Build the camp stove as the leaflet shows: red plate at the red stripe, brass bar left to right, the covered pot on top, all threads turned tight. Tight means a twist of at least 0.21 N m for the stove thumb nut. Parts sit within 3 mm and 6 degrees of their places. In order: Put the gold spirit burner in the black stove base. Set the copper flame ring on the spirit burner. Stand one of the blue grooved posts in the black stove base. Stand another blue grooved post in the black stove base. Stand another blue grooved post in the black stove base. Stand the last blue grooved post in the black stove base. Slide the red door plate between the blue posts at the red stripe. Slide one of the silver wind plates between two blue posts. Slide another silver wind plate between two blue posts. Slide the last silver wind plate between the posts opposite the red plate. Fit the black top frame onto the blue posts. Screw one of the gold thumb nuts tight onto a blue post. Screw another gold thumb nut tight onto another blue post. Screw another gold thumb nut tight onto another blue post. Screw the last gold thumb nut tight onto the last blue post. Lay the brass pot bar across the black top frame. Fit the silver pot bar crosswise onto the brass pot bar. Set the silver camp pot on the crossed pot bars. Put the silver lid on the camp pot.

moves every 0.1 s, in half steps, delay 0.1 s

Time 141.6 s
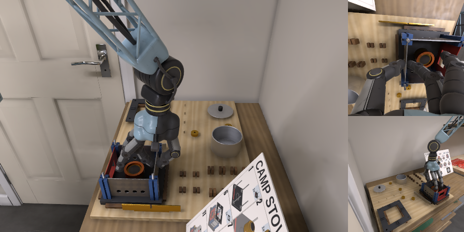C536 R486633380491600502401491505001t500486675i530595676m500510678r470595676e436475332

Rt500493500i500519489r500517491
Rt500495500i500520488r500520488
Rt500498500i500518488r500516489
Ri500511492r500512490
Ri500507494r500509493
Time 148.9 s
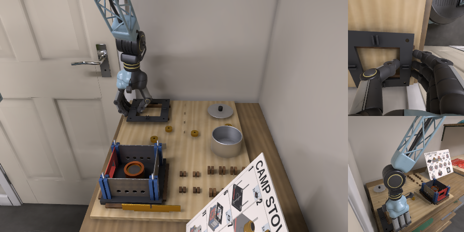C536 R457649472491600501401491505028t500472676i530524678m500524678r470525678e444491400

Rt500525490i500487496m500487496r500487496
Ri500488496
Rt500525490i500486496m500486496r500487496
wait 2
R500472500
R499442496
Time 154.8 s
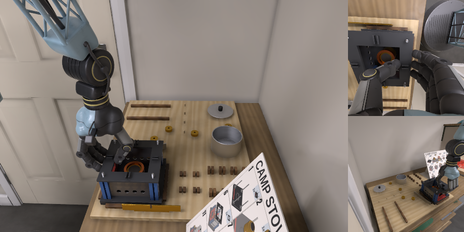C536 R453630381499600500400499506025t500474675i530522678m500522678r470522677e419457344

R500500500500500500500t500513496i500493498m500494498r500493498
Rt500499500i500499500m500499500r500499500
Ri500501500m500501500r500501500
hold
Rt500500499i500501500m500501500r500501500
Ri500501500m500501500r500501500
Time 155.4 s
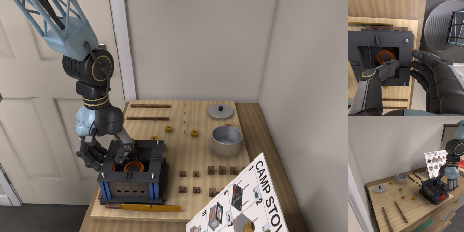C536 R453630381499600500400499506029t500471676i530523678m500523678r470523678e419457344

Rt500496500i500506500m500506500r500506500
Rt500492500i500509500m500509500r500508500
hold
Rt500497500m500504500
hold
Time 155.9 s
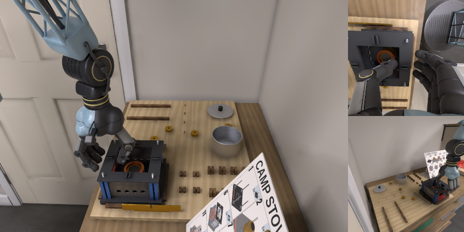C536 R453630381499600500400499506044t500464676i530532678m500532678r470531678e419457344

hold
Rr500501500
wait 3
R500494500
R500484500
R499468498
R499452498
R500454500
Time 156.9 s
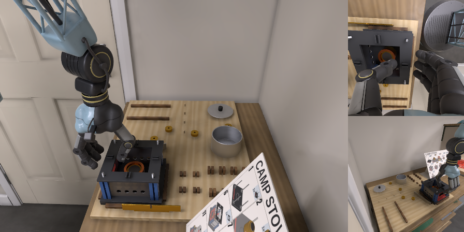C536 R453626381499600499400499506044t500464676i530532678m500532678r470533678e416455343

hold
R500496500
hold
hold
Rt500498502i500505501m500503501r500505502
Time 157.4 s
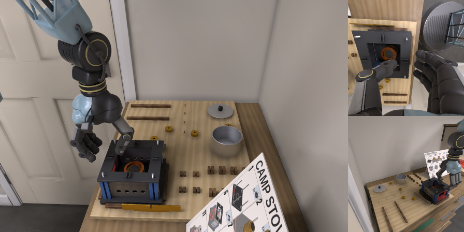C536 R453621381499600500400499506044t500464676i530532678m500532678r470533678e411452341

Rt500485505i500520503m500517504r500523504
Rt500463505i500552501m500537504r500556499
Rt500451500i500579482m500547500r500571487
Rt500458496i500566477m500539496r500559480
Rt500473494m500523495r500538479
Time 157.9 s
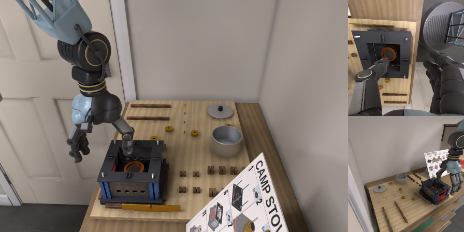C536 R453621381499600500400499506110t500434682i530585679m500567683r470585679e411452341

Ri500516488m500510497
Rr500509493
Rt500498499i500503497r500504497
R502484503t500502500m500497500
R503460508t500506500m500493500
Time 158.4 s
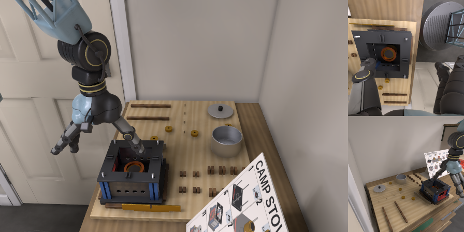C536 R453621381499600500400499506152t500408676i530624657m500590678r470624657e411452341

R515456526500502500500t500509500m500490500
R532478556t500510499m500490499
R551508580500502500500t500509499m500490499
R556530590t500508499m500490500e570538550
R552540588502502499500t500507499m500490500
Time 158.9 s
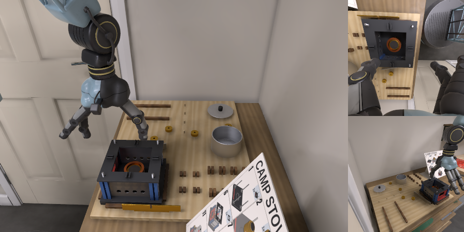C536 R460615391499600499400499507131t500420676i530625657m500575678r470625657e412452344

R552544588t500507500m500489500
R554544587500502497500t500507500m500489500
R553544586500502497500t500508500m500489500
R550546585t500508500m500489500
R547554578500502497500t500509500m500489500
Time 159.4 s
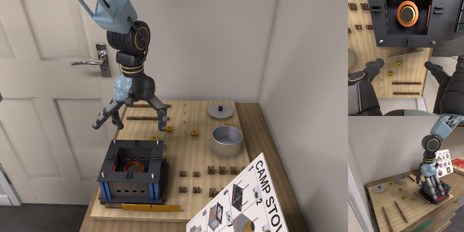C536 R473626414499600500400499509105t500430676i530625657m500559678r470625657e431465358

R536558561t500509500m500489500
R519556535t500509500m500488500
R507540512t500509500m500488500
R502518499t500509500m500488500
Rt500509500m500490500
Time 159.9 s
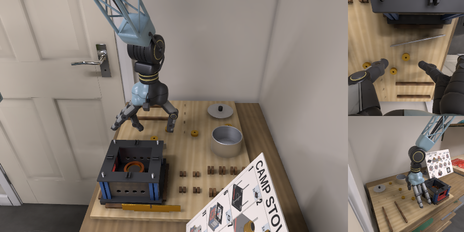C536 R481639426500600499401500510076t500442676i530625657m500542678r470625657e442478369

Rt500510500m500495500
Rt500511500m500496500
Rt500512500m500498500
Rt500512500
Rt500502499m500496499
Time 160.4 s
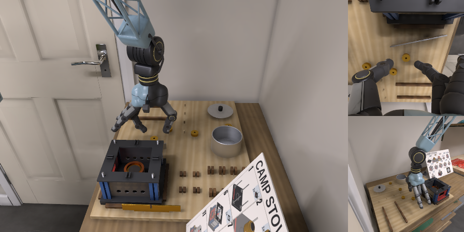C536 R481639426500600500401500510051t500457676i530625657m500532678r470625657e442478369

Rt500509498i500495504m500483496r500497502
Rt500503500i500500501m500501500r500500499
Rt500504500i500501499r500501499
R500508500m500509502
R500522500
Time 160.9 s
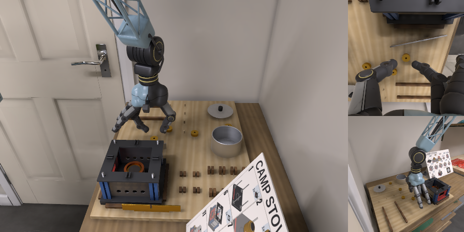C536 R481639426500600500401500510039t500465675i530623658m500528677r470624657e442478369

R500534500
R502538499
R500534500
R498526501
R500516500
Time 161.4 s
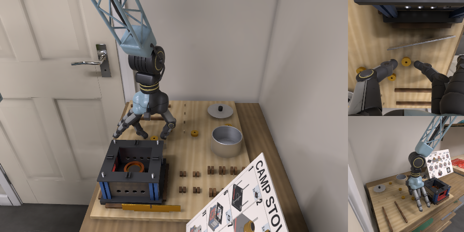C536 R481646426500600500401500510041t500466675i530624657m500531678r470625657e446482372

hold
hold
Rm500499500
Rt500504500m500495500
Rt500508500m500492500
Rt500511500m500490500
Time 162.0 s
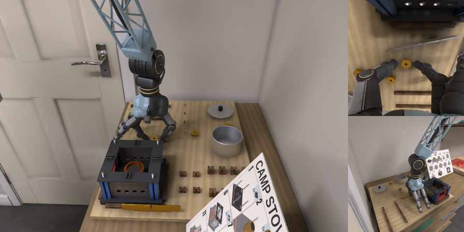C536 R481649426500600500401500510039t500467675i530624657m500530678r470625657e446484373

Rt500511500m500489500
Rt500509500m500499500
Rt500500499i500499501m500497498r500499501
Rt500502498i500495504m500490496r500494505
Rt500504497i500493506m500484494r500493506
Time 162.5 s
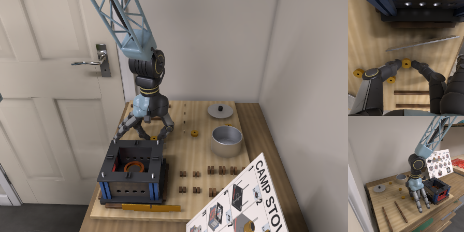C536 R481649426500600500401500510023t500477676i530624657m500524678r470624657e446483373

Rt500506497i500492506m500487495r500492506
Rt500509497i500492506m500488496r500492506
Ri500492506r500492506
Ri500492505r500492505
Ri500492505r500492505
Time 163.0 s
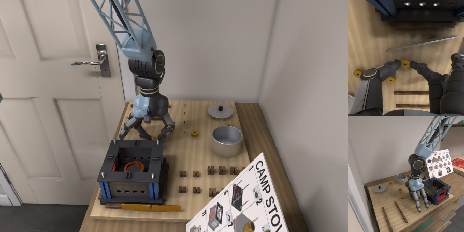C536 R481649426500600500401500510020t500475675i530613666m500519677r470613666e446484373

Ri500492505r500492505
R500496500i500492505r500492505
R500478500i500492504r500492504
R495456496i500492504
R481438482t500504500m500495499
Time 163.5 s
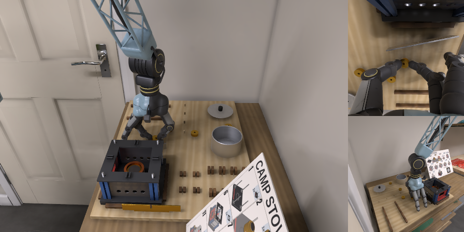C536 R481648427500600500401500510009t500480674i530601673m500513675r470600674e446482372

R464432462t500503500i500498501m500496500r500498501
R450438450t500496503i500528482m500507505r500527482
R464462462t500499503m500504505
R485486487500500503500t500500502m500502503
Rt500503501m500496501
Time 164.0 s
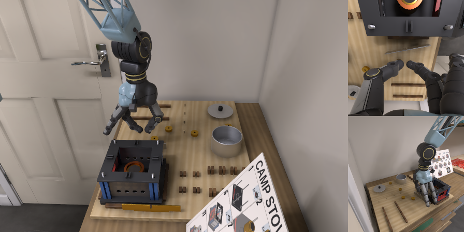C536 R473633418501600500401501510007t500482675i530618663m500512677r470617663e435469364

Rt500504500i500502498m500495500
Rt500505500m500496500
Rt500499500m500505500
R500500500t500494500i500502498m500510500
Rt500490500i500503497m500513500
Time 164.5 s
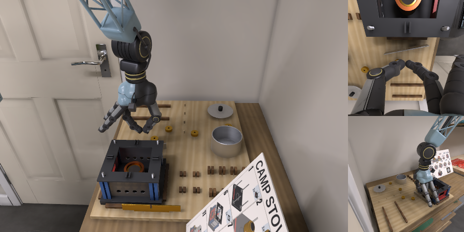C536 R473633418500600500400500510000t500486676i530623659m500508678r470624657e435469364

Rt500489500m500513500
Rt500488500m500512500
Rt500489500m500511500
hold
hold
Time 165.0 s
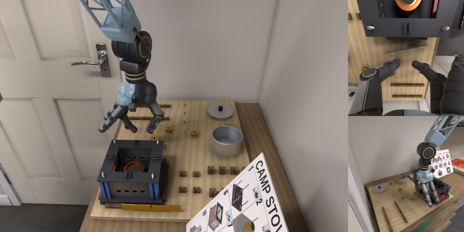C536 R473633418500600500400500510033t500471676i530622659m500527678r470624657e435469363

hold
hold
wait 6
R510508510
R520516520501500502500
R533526530501500504500
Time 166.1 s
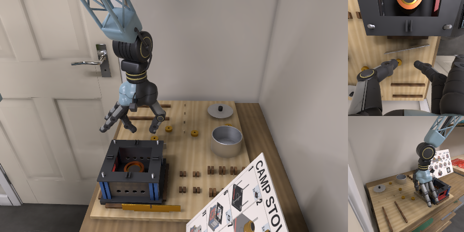C536 R474634420500600500400500510041t500467676i530622659m500531678r470624657e436470364

R535530533501500504500
R530526530
R521518521501500502500
R511508512
R504502502500500500500
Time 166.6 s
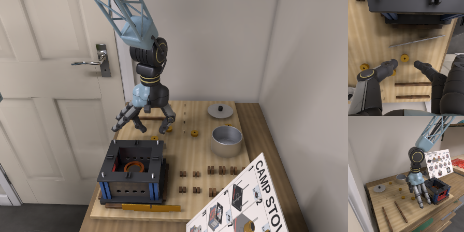C536 R481640426496600500401496510041t500467676i530622659m500531678r470624657e444479366

hold
hold
hold
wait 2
R503516500
R503534500
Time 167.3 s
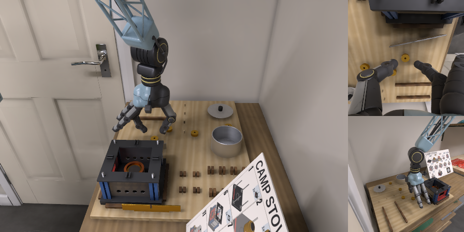C536 R481640427497600500401497510041t500467676i530622659m500531678r470624657e444480367

R502544499
R500538500
R498522501
R500508500
hold
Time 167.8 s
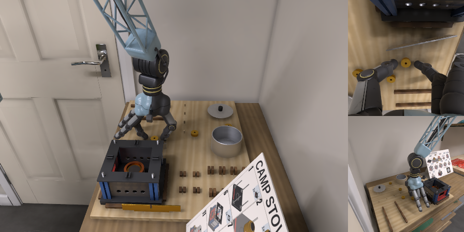C536 R481649427496600500401496510041t500467676i530622659m500531678r470624657e448485369

hold
hold
R500502500
R500504500
R500506500
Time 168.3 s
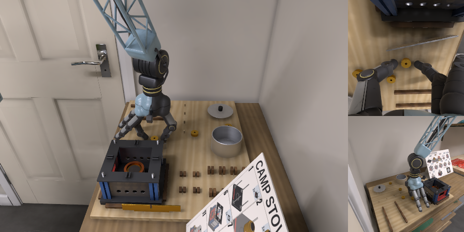C536 R481649427497600500401497510041t500467676i530622659m500531678r470624657e448485369

hold
R500504500
R500504500
R500504500
R500500500
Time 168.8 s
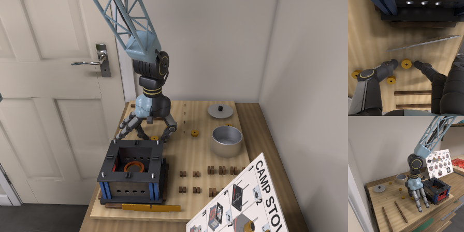C536 R482650427497600500401497510041t500467676i530622659m500531678r470624657e449486370

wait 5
Rt500502500i500503497m500497499
Rt500506500m500493500
Rt500509500m500490500
Rt500511500i500503497m500489500
Rt500501500m500498499
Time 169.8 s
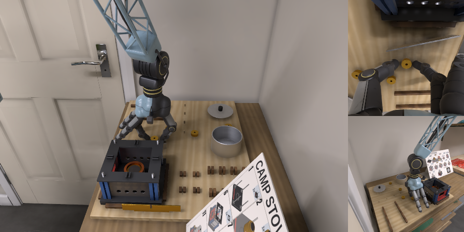C536 R482650427497600500401497510031t500471676i530622660m500525678r470624657e449486370

Rt500502499i500502498m500495498r500498502
Rt500505498i500498501m500490496r500493506
Rt500507497i500494504m500487495
Rt500508497i500493505m500489496r500492506
Rt500509497i500496503m500488496r500492506
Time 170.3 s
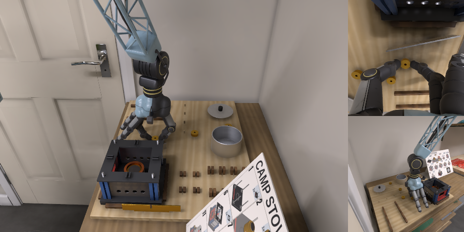C536 R482650427497600500401497510021t500475675i530615665m500520677r470619662e449486370

Ri500499501r500492506
Ri500501500r500492505
Rr500492505
R499490498r500493504
R499468498i500497502r500492504
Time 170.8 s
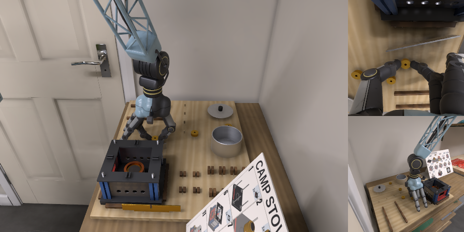C536 R482650427497600500401497510021t500476675i530608670m500520677r470607670e449486370

R492446493
R477434477i500496502r500494503
R457434460i500499500r500494503
R443438445i500499500
R437444440i500496502
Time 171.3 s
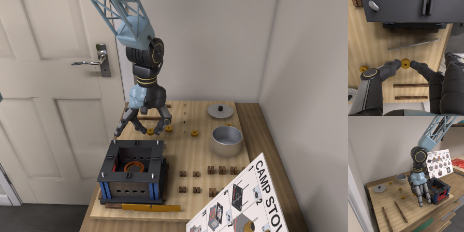C536 R477637422497600500401497510021t500476675i530604672m500520677r470597675e441476364

R437446440498500501500
R438448439i500495503
R438448439
R445456444
R460474460
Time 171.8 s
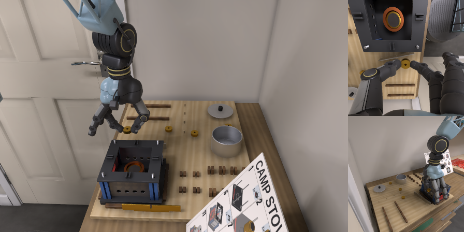C536 R463625409497600500401497510021t500476675i530600675m500520677r470595677e424459354

R477490477
R491500492
hold
hold
R501500502498500501500
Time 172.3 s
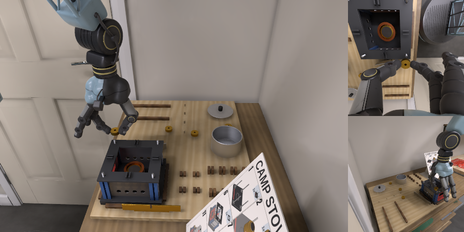C536 R455620401497600500401497510021t500476675i530599675m500520677r470595677e418455351

hold
hold
hold
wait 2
R496504488502500499500
R492510476503500498500
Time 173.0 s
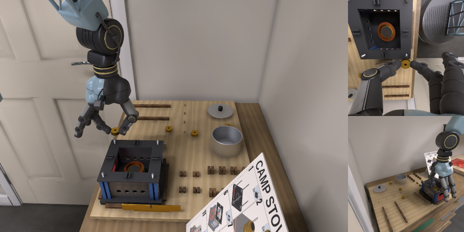C536 R455620401496600499401497510021t500476675i530598675m500520677r470595677e418455351

R491508479503500498500
hold
hold
hold
R502504499
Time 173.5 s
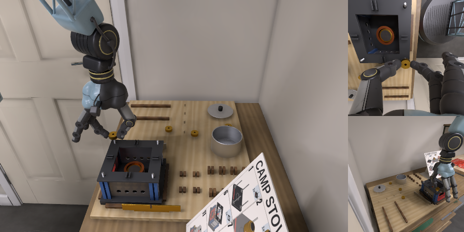C536 R454621398498600501401498510021t500476675i530598675m500520677r470595677e417454349

R502508499
R500510500
R500508500
R498508501
R500510500
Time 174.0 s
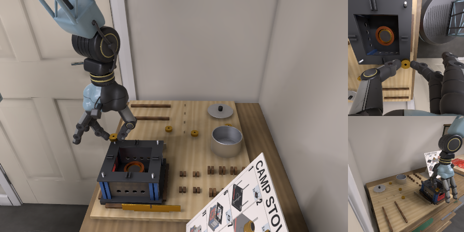C536 R454623398498600501401498510021t500476675i530598675m500520677r470595677e418455350

R500510500
R500508500
R500508500
R500508500
R500498500
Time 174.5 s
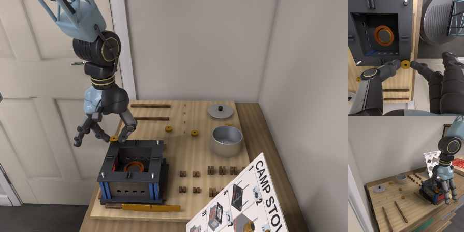C536 R454626398498600501400498510021t500476675i530598675m500520677r470595677e420457351

hold
hold
hold
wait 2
R500498500501548502500
R501496502501596504500t500509497i500500499m500487496
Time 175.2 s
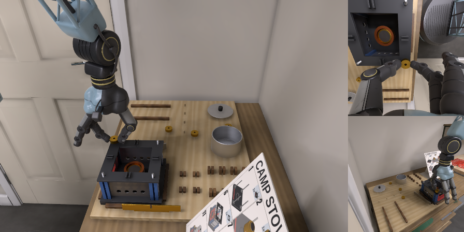C536 R454625398498600501401498510021t500476675i530598675m500520677r470595677e420457351

R501496502500620503500
R503498500500620500500t500510497i500499500
R502496499500620500500i500497501
R500496500500620500500
R501498502500620500500
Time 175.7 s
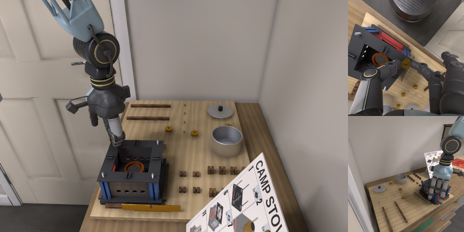C536 R454625398498600504451496587021t500476675i530597675m500520678r470595677e416453361

R501496502500620500500
R502496499500620500500
R502496499500620500500
R501496502500620500500
R501496502498620501500
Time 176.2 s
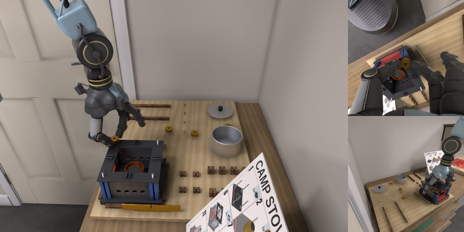C536 R454625398501600504554496584020t500476675i530595676m500520678r470595677e410451374

R503496500498620501500
R503498500500620500500
R500498500499618498500
R500496500500614500500
R501496502500614500500
